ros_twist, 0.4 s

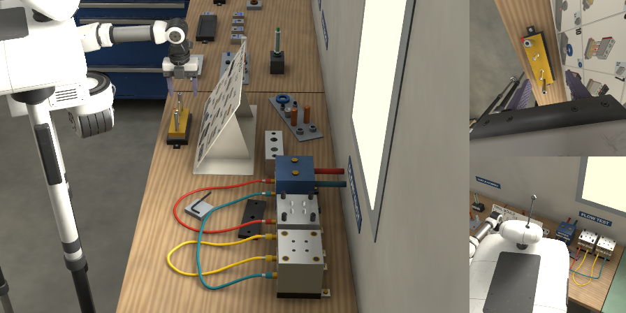R 563 254 163, 4 2 -100, 92 -38 3, 68. Base. Camera 157 -1522 1230, 25 77 -59, 95 -32 -1

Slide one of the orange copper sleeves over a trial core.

twist: {linear: {x: 0.189, y: -0.050, z: 0.189}, angular: {x: 0.28, y: -0.44, z: -0.23}}
gripper: {position: 0.068}
cmd_vel: {linear: {x: 0.000, y: 0.000}, angular: {z: 0.000}}
